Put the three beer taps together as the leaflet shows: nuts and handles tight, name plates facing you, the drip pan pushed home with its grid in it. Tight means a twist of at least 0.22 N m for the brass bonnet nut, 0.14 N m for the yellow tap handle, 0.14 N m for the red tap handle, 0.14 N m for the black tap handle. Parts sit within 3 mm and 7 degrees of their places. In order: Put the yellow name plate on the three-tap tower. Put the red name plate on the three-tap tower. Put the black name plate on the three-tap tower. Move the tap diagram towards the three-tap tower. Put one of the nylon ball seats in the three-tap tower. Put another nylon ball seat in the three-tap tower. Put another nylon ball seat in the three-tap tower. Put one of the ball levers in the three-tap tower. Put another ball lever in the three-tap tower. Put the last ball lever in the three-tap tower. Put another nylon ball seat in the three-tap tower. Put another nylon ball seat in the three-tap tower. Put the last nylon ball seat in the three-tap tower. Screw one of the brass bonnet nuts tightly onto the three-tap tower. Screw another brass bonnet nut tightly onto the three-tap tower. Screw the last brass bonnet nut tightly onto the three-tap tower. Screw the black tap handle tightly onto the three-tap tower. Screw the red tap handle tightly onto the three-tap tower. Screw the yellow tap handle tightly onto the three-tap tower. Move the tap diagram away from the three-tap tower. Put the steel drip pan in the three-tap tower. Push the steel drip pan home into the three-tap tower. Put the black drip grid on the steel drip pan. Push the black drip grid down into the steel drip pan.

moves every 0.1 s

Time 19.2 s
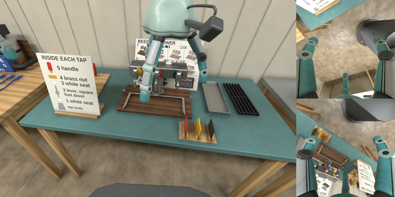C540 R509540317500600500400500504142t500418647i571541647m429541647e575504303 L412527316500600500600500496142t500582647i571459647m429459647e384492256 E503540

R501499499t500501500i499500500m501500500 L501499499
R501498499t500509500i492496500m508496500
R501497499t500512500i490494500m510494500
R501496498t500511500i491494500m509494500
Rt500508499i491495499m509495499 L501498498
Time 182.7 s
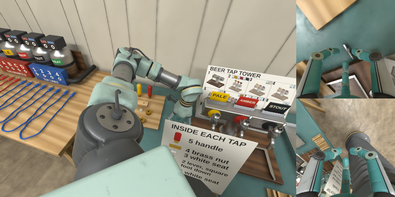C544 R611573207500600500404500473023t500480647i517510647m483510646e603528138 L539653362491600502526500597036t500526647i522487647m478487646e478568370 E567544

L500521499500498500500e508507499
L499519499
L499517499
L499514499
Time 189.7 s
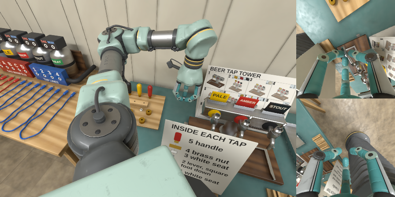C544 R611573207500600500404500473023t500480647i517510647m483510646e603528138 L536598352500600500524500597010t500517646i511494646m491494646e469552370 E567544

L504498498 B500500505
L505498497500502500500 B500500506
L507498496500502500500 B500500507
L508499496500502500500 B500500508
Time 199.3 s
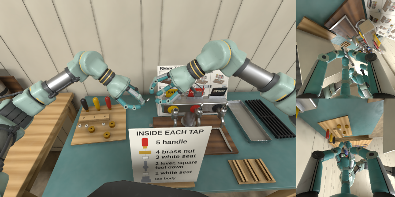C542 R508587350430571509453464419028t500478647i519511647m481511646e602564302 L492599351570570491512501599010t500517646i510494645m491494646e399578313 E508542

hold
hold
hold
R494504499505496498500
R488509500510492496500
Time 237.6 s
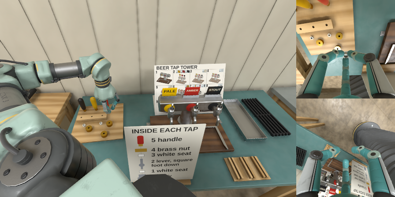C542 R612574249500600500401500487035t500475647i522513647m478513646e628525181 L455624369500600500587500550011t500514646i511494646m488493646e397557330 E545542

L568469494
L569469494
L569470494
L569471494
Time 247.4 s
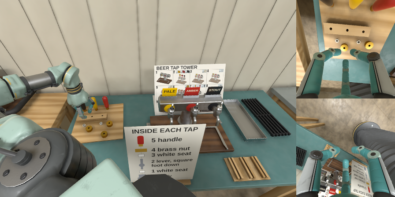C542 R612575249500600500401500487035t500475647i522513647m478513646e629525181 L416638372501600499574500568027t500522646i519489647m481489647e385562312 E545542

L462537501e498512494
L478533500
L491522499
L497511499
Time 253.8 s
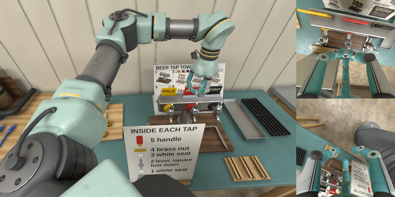C542 R612574249500600500401500487035t500475647i522513647m478513646e627525181 L550591361499600500573501568011t500514646i512493646m488494647e479533357 E545542

L512517498i492505496m510505495
hold
L499506499
hold
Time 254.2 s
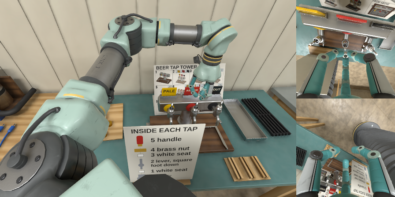C542 R612574249500600500401500487035t500475647i522513647m478513646e628525181 L553596361500600500573500568011t500513646i512493646m489493647e482535356 E545542

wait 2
L499499500
hold
L499503500
L498511499
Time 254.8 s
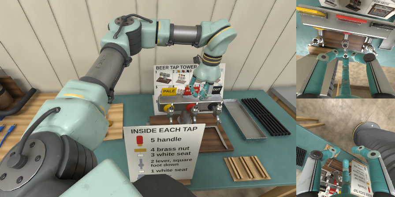C542 R612574249500600500401500487035t500475647i522513647m478513646e627525181 L553596361500600500573500568011t500513646i512493646m489493647e482536357 E545542

L498517499
L498519499
L499515499
hold
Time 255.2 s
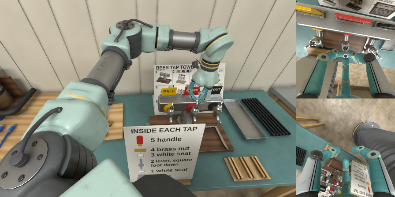C542 R612574249500600500401500487035t500475647i522513647m478513646e628525181 L553602361500600500573500568011t500513646i512493646m489493647e482539357 E545542

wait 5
L498499500
hold
hold
L498507499
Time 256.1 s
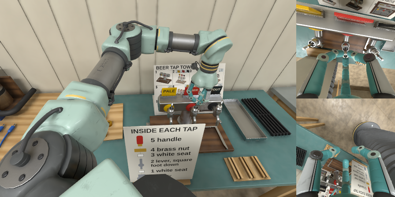C542 R612574249500600500401500487035t500475647i522513647m478513646e627525181 L553603361500600500573500568011t500513646i512493646m489493647e482540357 E545542

L498516499
L498522499
L499523499
L499516499
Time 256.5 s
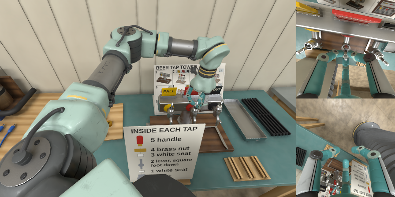C542 R612574249500600500401500487035t500475647i522513647m478513646e628525181 L553609361500600500573500568011t500513646i512493646m489493647e482543358 E545542

hold
L499502499
hold
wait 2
Lt500496498i496503498m505503497
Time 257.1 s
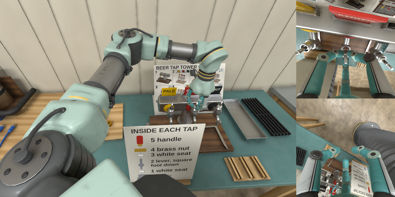C542 R612574249500600500401500487035t500475647i522513647m478513646e628525181 L553611361500600500573500568011t500513646i512493646m489493647e482544358 E545542

Lt500501500i499500500m501500500
Lt500502500i501499500m499499500
Lt500503500i502499500m497499500
Lt500503500i503498500m496498500
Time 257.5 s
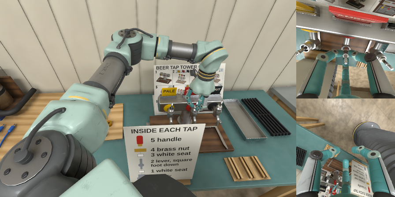C542 R612574249500600500401500487035t500475647i522513647m478513646e628525181 L553611361500600500573500568015t500516646i514492647m487493647e482544358 E545542

Lt500503500
Lm497498500
Li502499500
L499492499
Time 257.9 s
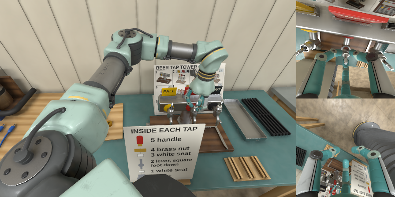C542 R612574249500600500401500487035t500475647i522513647m478513646e627525181 L553611361500600500573500568021t500519646i516491647m484491647e482544358 E545542

L499480499
L498467500
L495458500
L485458501
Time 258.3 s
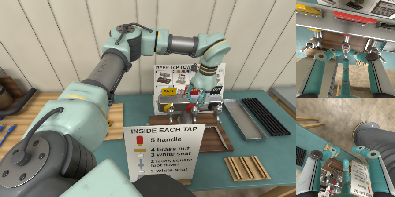C542 R612574249500600500401500487035t500475647i522513647m478513646e627525181 L552604361500600500573500568022t500519646i517490647m483490647e481540357 E545542

L469464503
L452475505
L438486507
L431496508
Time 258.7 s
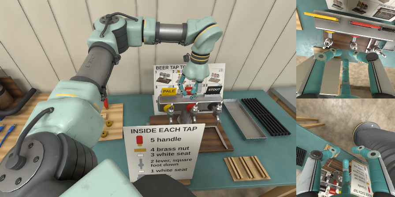C542 R611574249500600500401500487035t500475647i522513647m478513646e627525181 L540594363500600500573499568022t500519646i517490647m483490647e469535358 E545542

L428504509
L427509508
L428513508
L428515508
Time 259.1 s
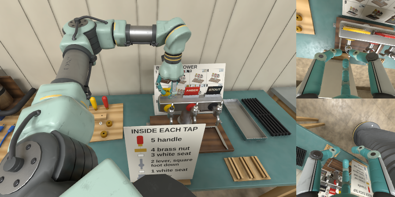C542 R612574249500600500401500487035t500475647i522513647m478513646e628525181 L521596365501600500573499568022t500519646i517490647m483490647e448538357 E545542

L429518508
L429520507
L430522507
L431523507
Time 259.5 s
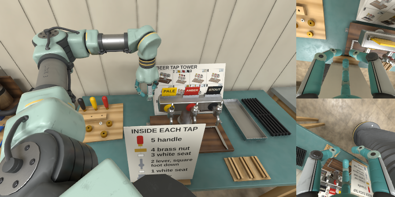C542 R612574249500600500401500487035t500475647i522513647m478513646e628525181 L499602368500600500573500568022t500519646i517490647m483490647e427544352 E545542

L432524507
L432526507
L433528507
L433529507
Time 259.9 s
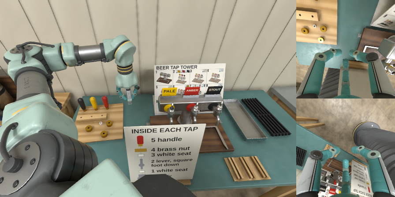C542 R612574249500600500401500487035t500475647i522513647m478513646e628525181 L475611371501600500573500568022t500519646i517490647m483490647e410552342 E545542

L434531507
L435533506
L436535506e469517467
L438537506e474516470
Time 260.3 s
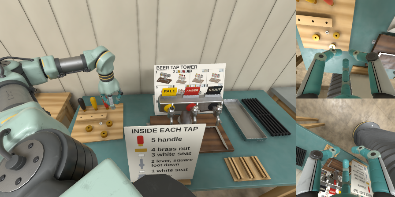C542 R612574249500600500401500487035t500475647i522513647m478513646e628525181 L457621373500600500573500568022t500519646i517490647m483490647e398558331 E545542

L440540506e478517472
L446544506
L454549504
L466548503
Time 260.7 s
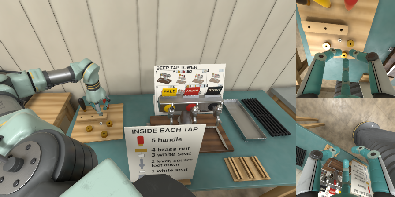C542 R612575249500600500401500487035t500475647i522513647m478513646e629525181 L437636375500600500573500568022t500519646i517490647m483490647e392563323 E545542

L479543501
L490531500
L496518499e504497506
Le503496505
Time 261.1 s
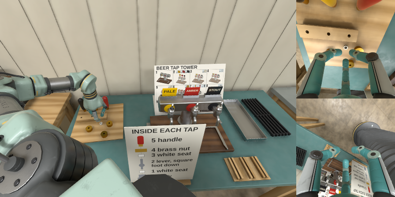C542 R612575249500600500401500487035t500475647i522513647m478513646e628525181 L431648376500600500573500568022t500519646i517490647m483490647e392563323 E545542

hold
hold
hold
hold
hold
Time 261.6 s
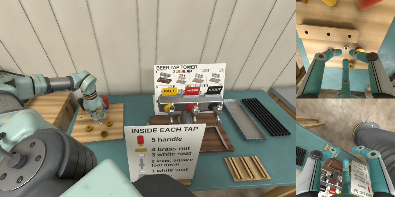C542 R612574249500600500401500487035t500475647i522513647m478513646e628525181 L431649376500600500573500568022t500519646i517490647m483490647e392562324 E545542

hold
L501498498
hold
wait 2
L501507498
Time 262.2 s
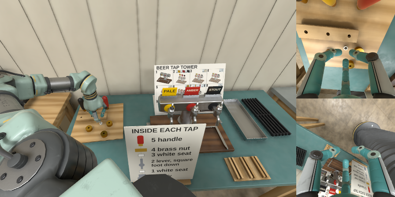C542 R612574249500600500401500487035t500475647i522513647m478513646e628525181 L431649376500600500573500568022t500519646i517490647m483490647e392562324 E545542

L501516497e508494511
L500523497e511491515
L500524498t500497501i496502500m504502500
L500523499t500496501i495503500m505503500
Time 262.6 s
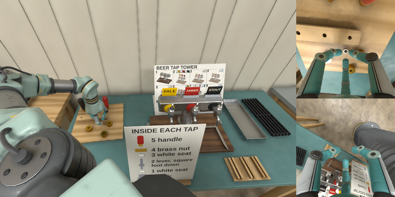C542 R612574249500600500401500487035t500475647i522513647m478513646e628525181 L432656375500600500573500568020t500518647i516491647m485491647e394560327 E545542

L500520499t500496500
L500513498t500494500i495503500m505503500
L500506498t500494500i495503500m505503500
Lt500499499i498501499m502501499
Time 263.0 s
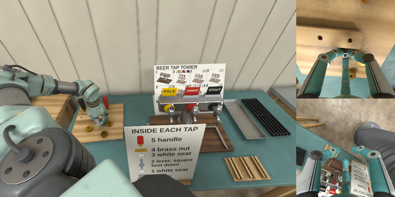C542 R612574249500600500401500487035t500475647i522513647m478513646e628525181 L432660375500600500573500568012t500514648i513493648m488493648e397560330 E545542

Lt500496497i492504495m506504496
Lt500493495i488507492m510506493
Lt500492496
Li489506494m509505495
hold
